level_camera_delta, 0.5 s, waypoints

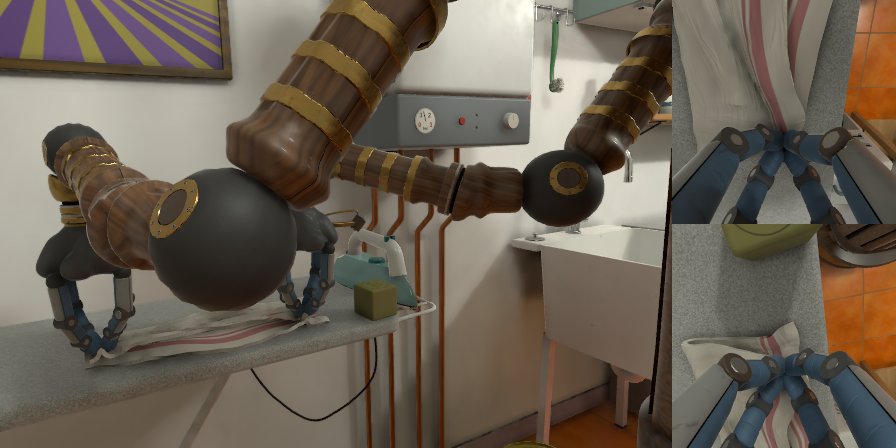R -69 261 737, 0 100 0, -50 -1 -86, 1, tips 0 -10 179, 12 1 178, -1 10 179, -15 1 177. L -370 260 610, 0 100 0, 95 0 -33, 5, tips 0 11 179, 12 0 179, 0 -14 180, -13 -1 179. Camera 1181, -1 15 99, 100 4 0

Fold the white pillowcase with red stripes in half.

R508505509500500500499t500531477i459499467m500458464r539499469 L493504492500500500495t500469478i458500465m501544464r544500464
